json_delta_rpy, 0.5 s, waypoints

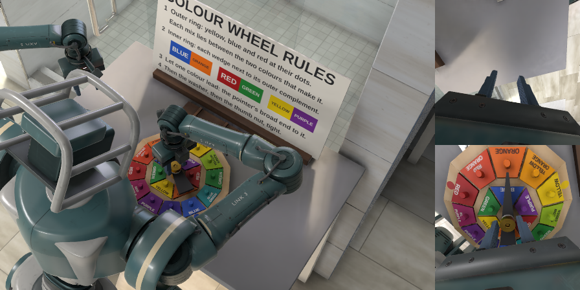R 339 -18 70, 0 0 -100, 95 -30 0, 38. L 374 313 131, 0 -1 -100, -87 50 0, 44. Base. Camera -296 -528 1401, 47 28 -83, 56 -83 4

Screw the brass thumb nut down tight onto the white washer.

{"right": {"position": {"x": -0.5, "y": 0.2, "z": 0.0}, "rotation": {"roll": 0.5, "pitch": 0.2, "yaw": -66.0}, "grip": 0.17}, "left": {"position": {"x": 0.0, "y": 0.0, "z": -0.1}}, "base": {"forward": -0.1, "left": 0.0, "turn_left": 0.0}}
